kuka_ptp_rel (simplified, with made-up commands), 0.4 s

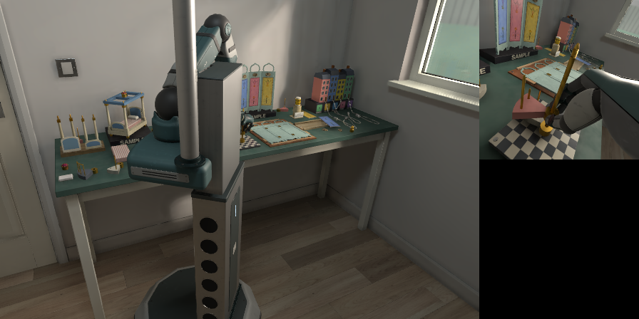R joints 106 45 123 -42 33, -64 -539 877, 22 -42 -88, -66 -73 19, 13, tips 16 30 124, 22 57 125, 5 59 126. Torso joints 672. Base. Camera -376 964 1479, 19 -87 -45, -97 -23 3

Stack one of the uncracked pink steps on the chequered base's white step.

PTP_REL {A1 0.01, A2 3.71, A3 -1.45, A4 -2.26, A5 0.01}
GRIP(0.0)
SET_thumb({thumb_x 1.5, thumb_y 0.1, thumb_z 0.1})
SET_index({index_x -0.9, index_y -0.8, index_z 0.7})
SET_middle({middle_x -0.2, middle_y -0.3, middle_z -1.0})
